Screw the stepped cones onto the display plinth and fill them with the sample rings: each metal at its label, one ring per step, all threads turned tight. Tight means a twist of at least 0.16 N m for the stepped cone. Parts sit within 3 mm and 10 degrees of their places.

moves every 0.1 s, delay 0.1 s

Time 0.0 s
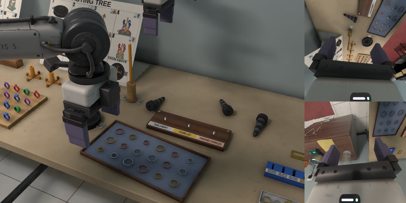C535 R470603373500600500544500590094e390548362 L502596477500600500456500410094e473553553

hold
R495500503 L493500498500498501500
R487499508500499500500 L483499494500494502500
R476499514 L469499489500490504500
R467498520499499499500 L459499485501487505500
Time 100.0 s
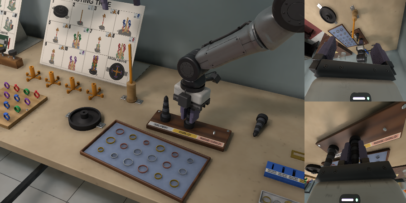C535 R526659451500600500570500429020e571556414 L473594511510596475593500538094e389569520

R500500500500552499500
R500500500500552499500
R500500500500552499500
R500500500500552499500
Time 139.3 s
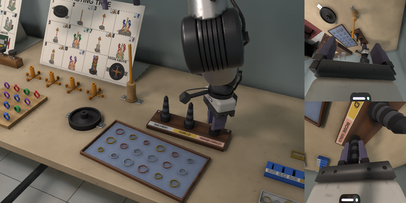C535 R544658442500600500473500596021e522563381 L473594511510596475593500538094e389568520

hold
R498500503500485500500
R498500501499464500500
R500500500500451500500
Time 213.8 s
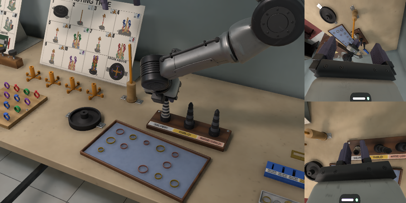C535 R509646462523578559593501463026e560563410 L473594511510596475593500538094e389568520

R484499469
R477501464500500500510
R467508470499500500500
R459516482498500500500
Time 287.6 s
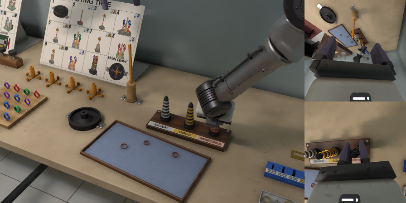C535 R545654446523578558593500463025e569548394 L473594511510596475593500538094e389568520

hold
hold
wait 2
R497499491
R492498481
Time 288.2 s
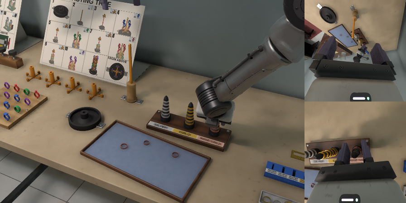C535 R545654446523578558593500463032e569548394 L473594511510596475593500538094e389568520

R484498470e495498490
R476498467500500500497e491501488
R464501477e483508490
R454505492499500501500
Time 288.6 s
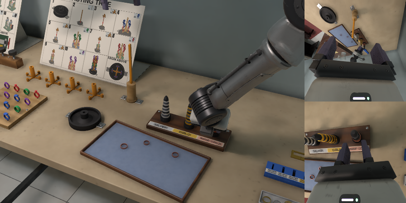C535 R537653433523578558593500463032e564549389 L473594511510596475593500538094e389568520

R449507501
R450506502499500500500
R450506501498500500500
R450506501
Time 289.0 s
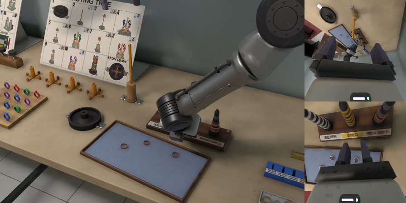C535 R518655433523579557593500463029e555555388 L473594511510596475593500538094e389568520

R450506501499500501500
R450506500499500501500
R451506501
R453506501499500501500
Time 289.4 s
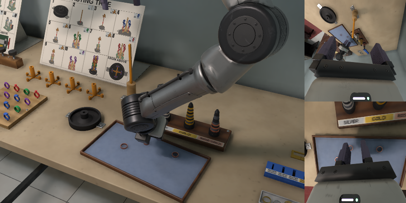C535 R493658434522580556593500463029e535564388 L473594511510596475593500538094e389568520

R462505501
R474503501499500500500
R487502500
hold
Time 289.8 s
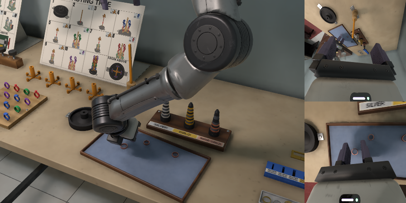C535 R478660435522581555593500463029e525568389 L473594511510596475593500538094e389568520

hold
hold
hold
hold
hold
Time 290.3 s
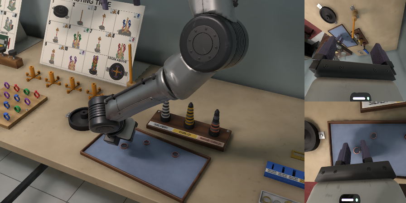C535 R478660434522581555593500463029e525568389 L473594511510596475593500538094e389568520

R500506500
R500512500
R499514501
R499512500
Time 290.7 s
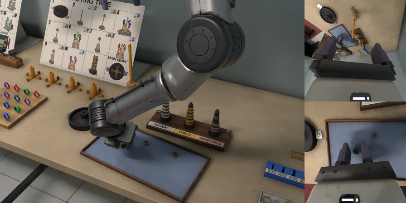C535 R478665434522581555593500463029e523569391 L473594511510596475593500538094e389568520

R500508500
hold
R500500500
R500500500499500500489
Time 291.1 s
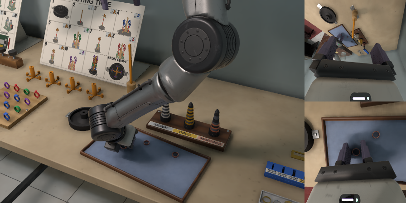C535 R478667434522581555593500463029e522570392 L473594511510596475593500538094e389568520

hold
hold
hold
hold
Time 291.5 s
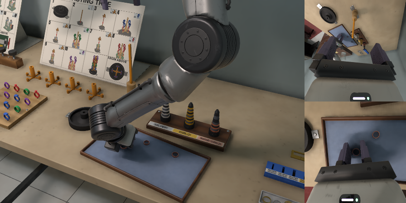C535 R478667434522581554593500463022e522570392 L473594511510596475593500538094e389568520

hold
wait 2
R504492501
R511483502e520494494
R526479504
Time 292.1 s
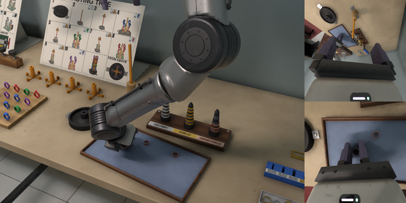C535 R479664435522581554593500463021e526568391 L473594511510596475593500538094e389568520

R538478507
R544479508
R545480508
R545481509
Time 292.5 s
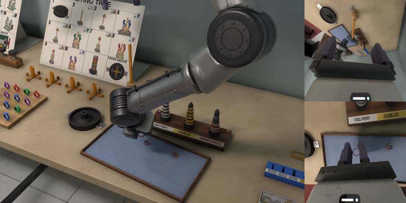C535 R493656437522581554593500463021e539563388 L473594511510596475593500538094e389568520

R545482509501500500500
R546482509
R546482509
R546482509
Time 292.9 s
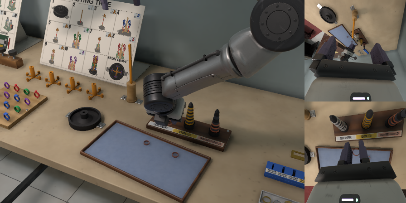C535 R515647441522581554593500463021e560551388 L473594511510596475593500538094e389568520

R546483509
R546487508
R546491509
R537496507
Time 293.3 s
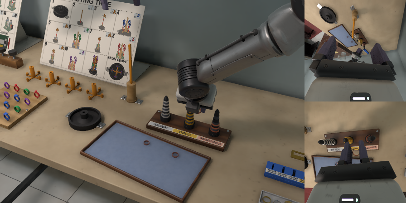C535 R533640444522581554593500463021e571543390 L473594511510596475593500538094e389568520

R525499505
R512500502
hold
R500500500
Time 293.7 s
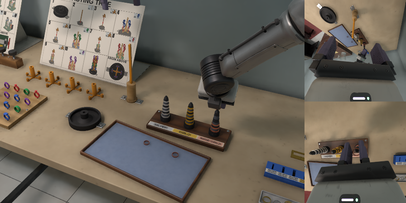C535 R545639446522581555593500463021e577537392 L473594511510596475593500538094e389568520

hold
R500500500
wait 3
R500509500496500501500
R500518501492500503500
R500521502491500504500
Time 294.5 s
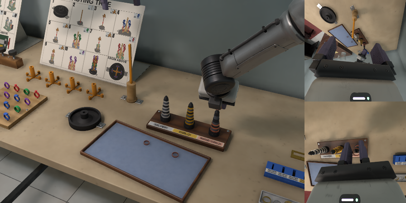C535 R545641446521582553593500463021e577538392 L473594511510596475593500538094e389568520

R501519501492501503500
R501513501495501502500
R500508501
R500504499501499499500
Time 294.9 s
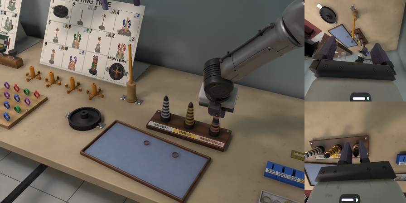C535 R545649446517589543593500462021e575543396 L473594511510596475593500538094e389568520

R500502498504500498500
R500501498510500496500
R500502498514500495490e486508489
R500504499511500496490
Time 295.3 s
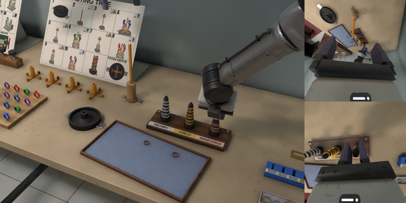C535 R545650446520585550593500463021e573544394 L473594511510596475593500538094e389568520

R500504500506500498490
R500503500502500499500
hold
hold
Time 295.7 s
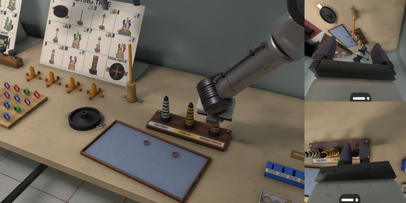C535 R545651446523578558593500463020e569546392 L473594511510596475593500538094e389568520

hold
hold
R500500500500500500510
hold
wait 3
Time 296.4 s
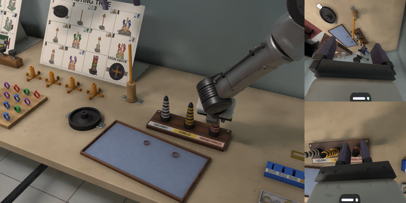C535 R545651446523578558593500463030e569546392 L473594511510596475593500538094e389568520

hold
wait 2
R497499492
R492498481
R485498469
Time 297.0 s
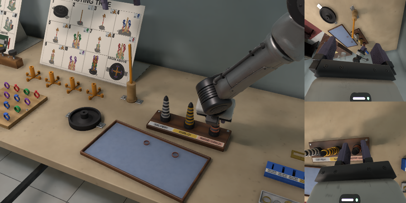C535 R544651443523578558593500463030e569546391 L473594511510596475593500538094e389568520

R478500464500500500497
R469507471499500500500
R460515481498500501500
R456518487497500501500
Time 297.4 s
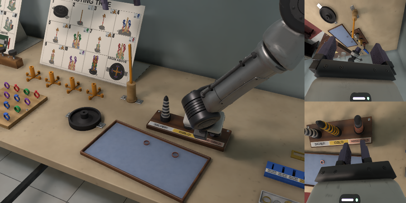C535 R533653430523578558593500463027e564547386 L473594511510596475593500538094e389568520

R458518488497500501500
R466514490
R477509493499500501500
R489505496
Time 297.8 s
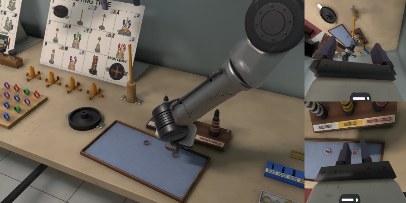C535 R516660426522580555593500463027e551555384 L473594511510596475593500538094e389568520

R497501499499500500500
hold
hold
hold
hold
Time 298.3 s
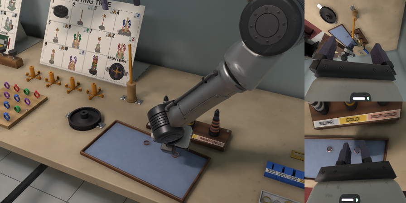C535 R515660426522581554593500463027e549556384 L473594511510596475593500538094e389568520

hold
R500507500
R500513500
R500515500
R501513500
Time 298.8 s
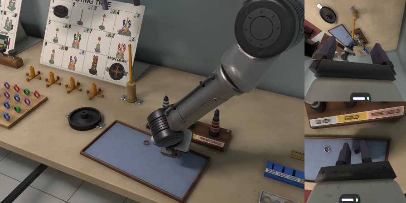C535 R515665425522581554593500463027e546558386 L473594511510596475593500538094e389568520

R501508500
hold
hold
R499500499500500500489
hold
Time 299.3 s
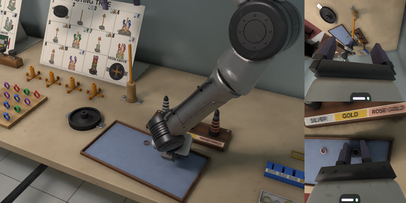C535 R515667426522581555593500463027e545559386 L473594511510596475593500538094e389568520

hold
hold
hold
hold
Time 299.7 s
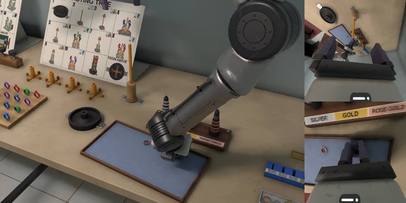C535 R515667425522581555593500463019e545559386 L473594511510596475593500538094e389568520

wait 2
R502492502
R505483504
R514475508e525484498
R521469514
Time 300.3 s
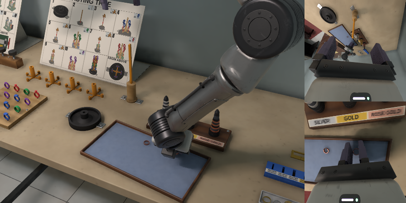C535 R516662426522581554593500463019e551555385 L473594511510596475593500538094e389568520

R526467519
R527468519
R529470520
R530473521
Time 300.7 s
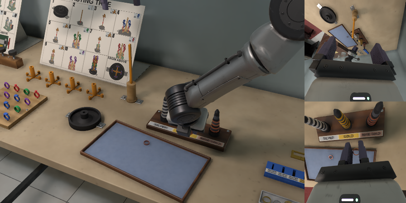C535 R526649433522581554593500463019e562548385 L473594511510596475593500538094e389568520

R532479523
R533486524
R527493519
R519498513
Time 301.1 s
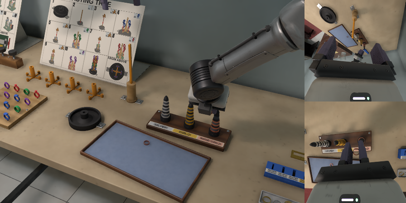C535 R542639443522581554593500463019e575538390 L473594511510596475593500538094e389568520

R509500506
hold
R500500500
hold
